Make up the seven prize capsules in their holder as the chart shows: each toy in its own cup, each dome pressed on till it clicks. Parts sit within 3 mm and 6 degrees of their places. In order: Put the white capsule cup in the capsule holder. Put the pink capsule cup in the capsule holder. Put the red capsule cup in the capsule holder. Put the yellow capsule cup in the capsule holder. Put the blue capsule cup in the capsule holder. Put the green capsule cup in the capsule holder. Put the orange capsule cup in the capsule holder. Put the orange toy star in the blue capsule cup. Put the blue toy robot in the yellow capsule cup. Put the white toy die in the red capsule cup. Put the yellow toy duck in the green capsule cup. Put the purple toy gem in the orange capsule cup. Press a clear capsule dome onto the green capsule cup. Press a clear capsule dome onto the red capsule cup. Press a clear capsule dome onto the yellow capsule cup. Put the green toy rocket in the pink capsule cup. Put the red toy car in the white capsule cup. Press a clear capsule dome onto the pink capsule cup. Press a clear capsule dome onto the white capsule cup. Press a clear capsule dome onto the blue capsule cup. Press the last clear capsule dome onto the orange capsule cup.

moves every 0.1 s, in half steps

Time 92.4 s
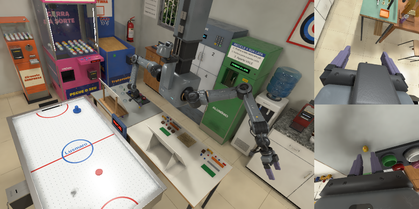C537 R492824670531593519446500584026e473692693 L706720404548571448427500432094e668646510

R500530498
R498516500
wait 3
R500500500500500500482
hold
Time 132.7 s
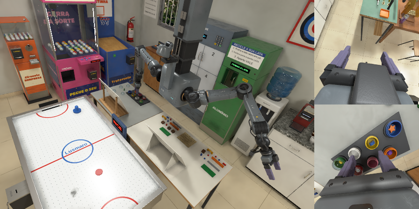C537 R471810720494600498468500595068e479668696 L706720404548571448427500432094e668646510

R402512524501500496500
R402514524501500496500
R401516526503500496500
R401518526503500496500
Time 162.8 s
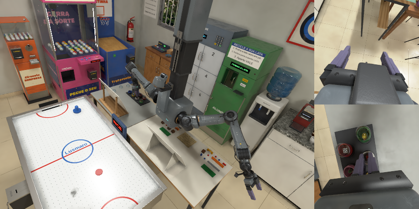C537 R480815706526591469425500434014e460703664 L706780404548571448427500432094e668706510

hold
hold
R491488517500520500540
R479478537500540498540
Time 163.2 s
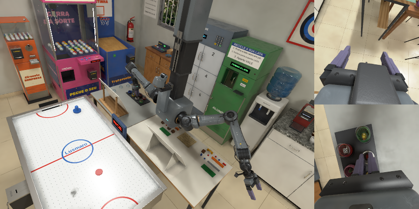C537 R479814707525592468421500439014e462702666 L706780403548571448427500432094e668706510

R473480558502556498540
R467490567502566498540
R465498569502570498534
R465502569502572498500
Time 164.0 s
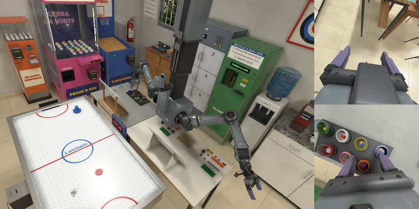C537 R464811736489592463407503535067e493706695 L706780404548571448427500432094e668706510

R462504570504572499500
R462504570504570499500
R462504570504570501500
R462504572504572501500
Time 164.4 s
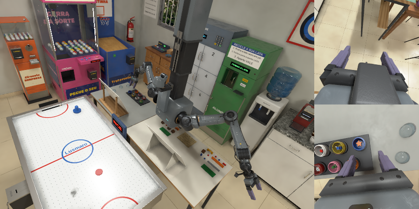C537 R457812750475593473433503574067e501711700 L706780404548571448427500432094e668706510

R462506572504572499500
R462508570504572499500
R462508570504572499500
R462510570504570499500
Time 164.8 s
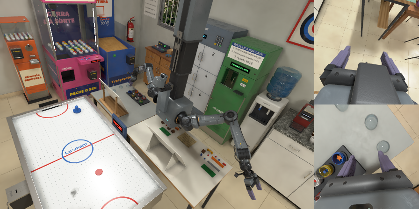C537 R448814767465594494488502599067e502716703 L706780404548571448427500432094e668706510

R465516569505570497500
R468520561505566497500
R481516537504542499500
R493508513
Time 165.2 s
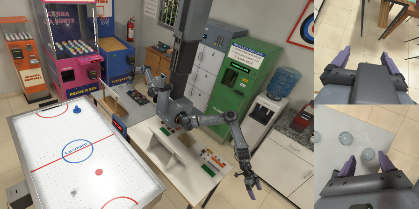C537 R441818778468594509530501595067e498723704 L706780404548571448427500432094e668706510

R501504504
hold
R500500500
hold
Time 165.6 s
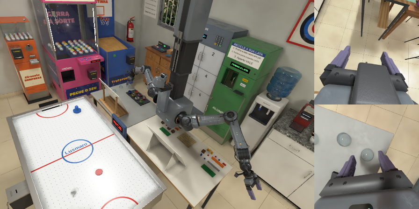C537 R441819779468594511533500594067e497723704 L706780404548571448427500432094e668706510

R500502500
R500518500
R500534500
R500540500
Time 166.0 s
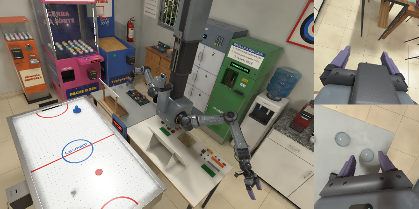C537 R441821779468594511533500595067e497726704 L706780404548571448427500432094e668706510

R500538500
R500530500
R498522500
R500512500
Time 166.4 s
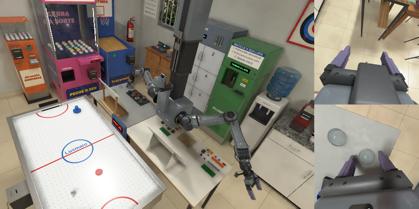C537 R441829779468594511533500595067e496731705 L706780404548571448427500432094e668706510

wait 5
R500500500500500500471
hold
hold
hold
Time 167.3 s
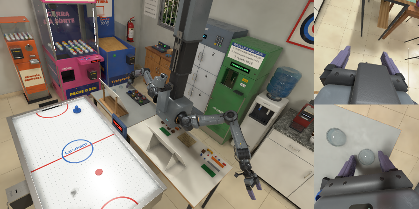C537 R441829779468594511533500595067e496731705 L706780404548571448427500432094e668706510

hold
hold
hold
hold
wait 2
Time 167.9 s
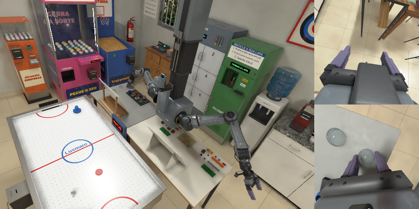C537 R441830779468594511533500595048e496731705 L706780404548571448427500432094e668706510

R510480490
R523464476
R543462455
R556470431
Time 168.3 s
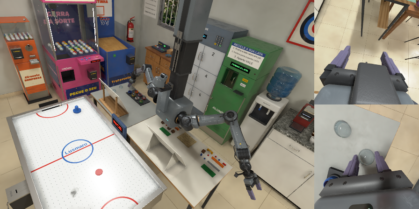C537 R448823772468594512533499594048e500719703 L706781404548571448427500432094e668706510

R564476420
R566480419
R568482421e548430472
R568484421
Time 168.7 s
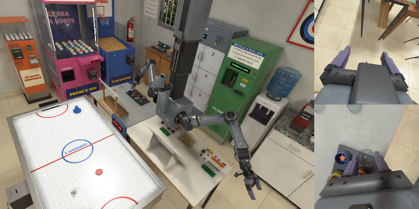C537 R463818755468594512533499595048e509701697 L706780404548571448427500432094e668706510

R570486422
R568488421e522446461
R568490419e490450455
R568494421e464458455
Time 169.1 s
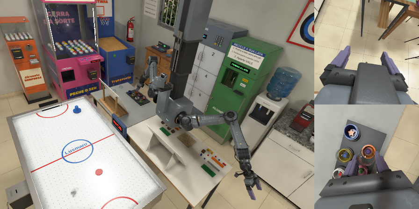C537 R476816739468594512533499595048e513688688 L706780404548571448427500432094e668706510

R562502428e456474465
R552510441e457492480
R531512467e465504493
R510508490e475508501
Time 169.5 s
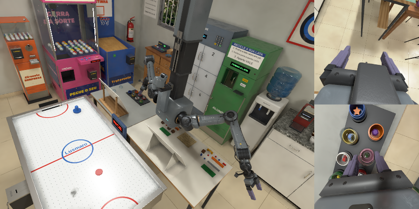C537 R487817727468594511533500595048e504685683 L706780403548571448427500432094e668706510

Re489506502
R500502502
hold
hold
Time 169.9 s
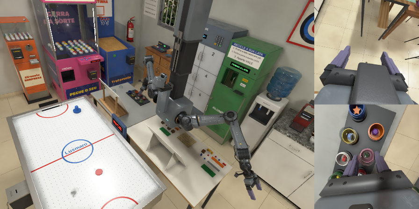C537 R487817727468594511533500595048e503686683 L706780404548571448427500432094e668706510

R500508500e491508504
R500518500e480516508
R500520500e478520510
R500518500e480518510
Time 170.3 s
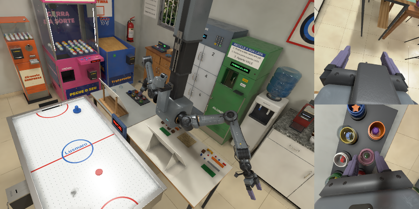C537 R487821727468594511533500595048e499688684 L706780404548571448427500432094e668706510

R500512500e488512508
R500508500e495508503
hold
hold
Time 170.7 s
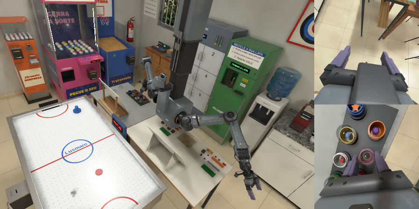C537 R487821727468594511533500595048e498689685 L706781404548571448427500432094e668707510

hold
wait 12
R500498498
R500490498
R500488500
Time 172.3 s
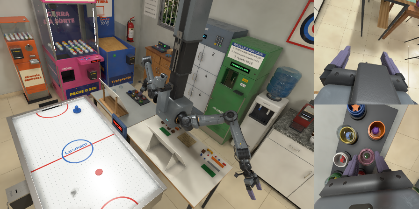C537 R487820727468594511533500595048e498689684 L706780404548571448427500432094e668707510

R500492502
R500496500
hold
hold
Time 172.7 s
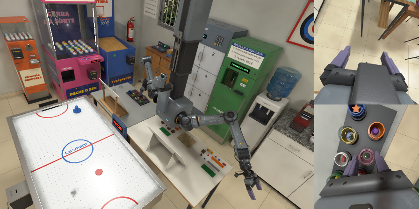C537 R487819727468594511533500595048e498688683 L706780404548571448427500432094e668706510

hold
R500506502
R500514502
hold
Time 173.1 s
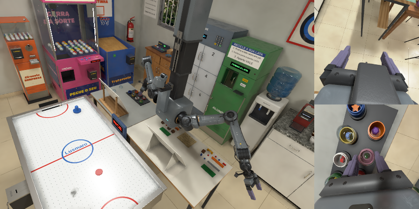C537 R487821727468594511533500595048e498689684 L706780404548571448427500432094e668706510

hold
R500500500
hold
R500500500500500500519
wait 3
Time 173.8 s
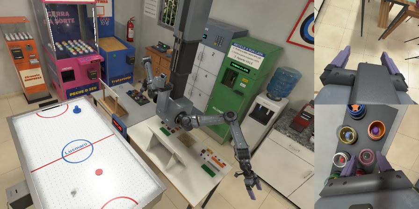C537 R487821727468594511533500595065e498689684 L706780404548571448427500432094e668706510

hold
hold
R500496500
R500472500e481490482
R494450501e456484461
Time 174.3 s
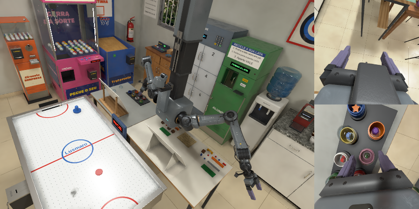C537 R487818727468594511533500595067e496688683 L707780404548571448427500432094e668706510

R466450506e449486456
R435462510498500498500e462488462
R414480514497500495500
R403494516
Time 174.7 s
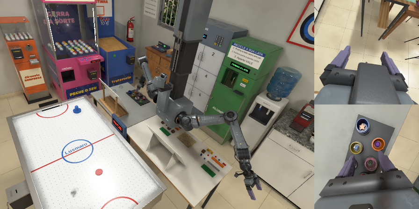C537 R474810729470595510533500595067e487685675 L706780404548571448427500432094e668706510

R399502516499500496500
R399504516499500496500
R399504516499500496500
R399504516499500496500
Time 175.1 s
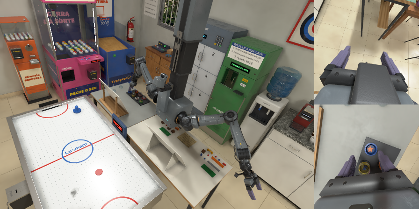C537 R452811733473596509533500595067e482689674 L706780404548571448427500432094e668706510

R399508516499500496500
R399508516499500496500
R399508516501500496500
R399510518501500496500
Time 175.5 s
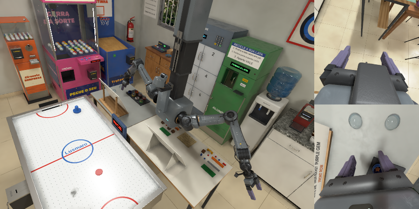C537 R432812736476597508533500595067e476697677 L706780404548571448427500432094e668706510

R399514516499500496500
R403516516
R410520516498500498500
R422524514498500498500
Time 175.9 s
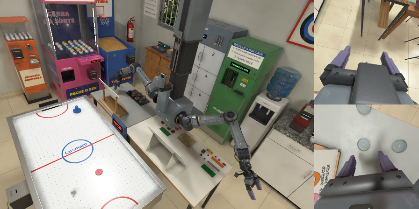C537 R408816740480598506533501595067e469711681 L706780404548571449427500432094e668706510

R456518508500500498500
R486510501
hold
R502502500
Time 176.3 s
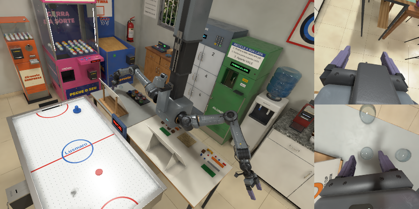C537 R402819740481598506533500594067e467717682 L706780404548571448427500432094e668706510

hold
hold
R500518500
R500536498
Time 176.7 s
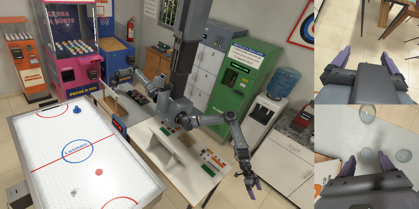C537 R402821741481598507533500595067e467718683 L706780404548571448427500432094e668706510

R500542498
R500538500
R498530500
R500522500
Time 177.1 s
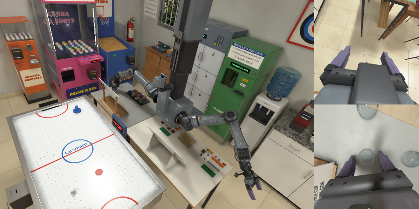C537 R402829740480598507533500595067e466723684 L706780404548571448427500432094e668706510

R500512500
hold
hold
R500500500500500500471
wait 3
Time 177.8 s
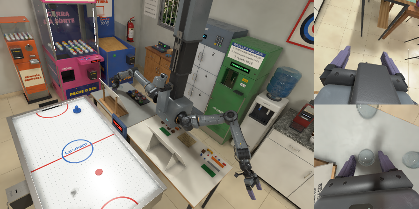C537 R402830740480598507533500595067e465724684 L706780404548571448427500432094e668706510

hold
hold
hold
hold
R513480494
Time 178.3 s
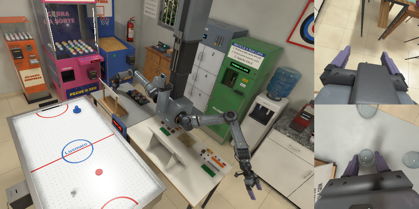C537 R402830740480598507533500595048e465724684 L706780404548571448427500432094e668706510

R531462486
R555458476
R580466466
R591470462
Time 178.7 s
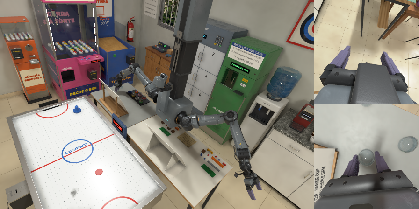C537 R411823736480598507533500595048e469709680 L706781404548571448427500432094e668706510

R593474460
R593476458
R593476458
R593478458e521448465
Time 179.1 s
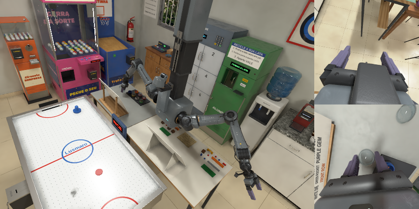C537 R434816726480598507533500594048e475693673 L706780404548571448427500432094e668706510

R593478458e519454465
R593480458
R593482458
R595482461
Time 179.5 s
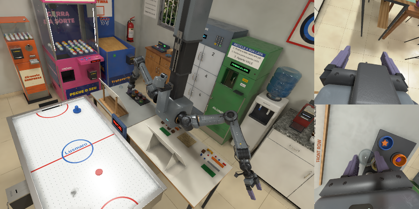C537 R455812717480598507533500594048e480684666 L706780404548571448427500432094e668706510

R595484459e518472471
R595490459e484490464
R589498462e464508473
R558528474e470524509
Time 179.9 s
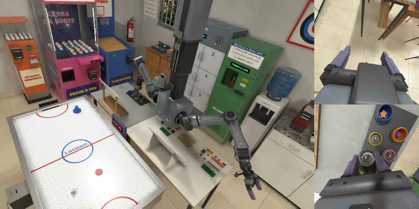C537 R476809708480598507533500595048e479681659 L706780404548571448427500432094e668706510

R527558489e482538539
R509546498
R502518500
R498504500
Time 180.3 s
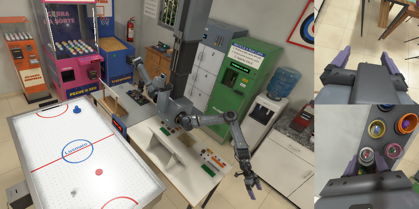C537 R479818707480598507533500595048e476686665 L706780404548571448427500432094e668706510

R498502500
hold
hold
R500508500
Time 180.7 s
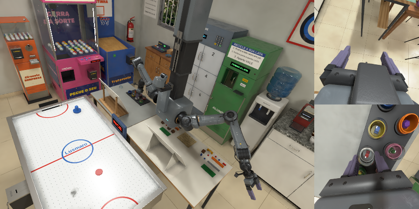C537 R479818707480598507533500595048e476686665 L706780404548571448427500432094e668706510

R500518500
R500522500
R498518500
R500512498
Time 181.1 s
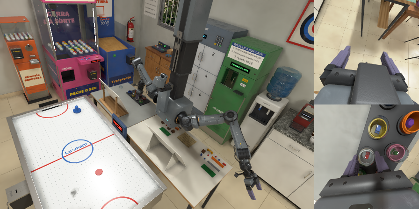C537 R479821707480598507533500595048e476689668 L706780404548571448427500432094e668706510

R500508498
hold
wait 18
R502498498
R502490498
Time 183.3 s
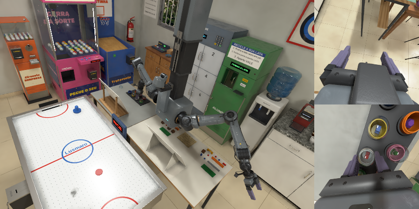C537 R479821707480598507533500595048e476689668 L706781404548571448427500432094e668707510

R500488498
R500492500
R500496502
hold
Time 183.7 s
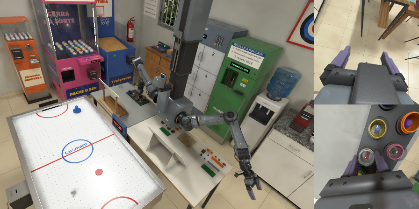C537 R479820707481598507533500595048e476687666 L706780404548571448427500432094e668706510

hold
hold
R500508500
R500514500
hold
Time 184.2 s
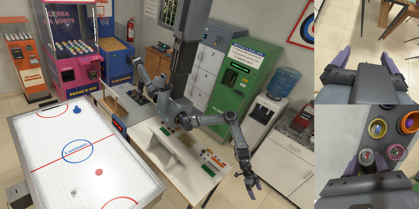C537 R479821707480598507533500595048e476688667 L706780404548571448427500432094e668706510

R500502500
hold
hold
R500500500500500500520
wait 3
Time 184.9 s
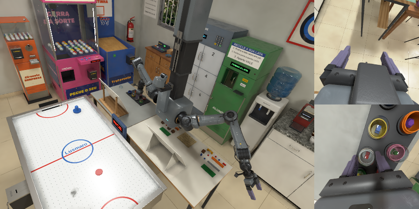C537 R479821707480598507533500595060e476689668 L706780404548571448427500432094e668706510

hold
hold
R500486500
R500460500
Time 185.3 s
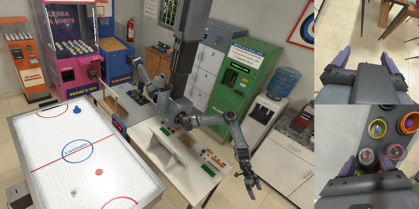C537 R479820707480598507533500595068e476688667 L706780404548571448427500432094e668706510

R490442510500502500500
R472442527500504500500
R454458548502508502500
R437482564502510502500e494510511
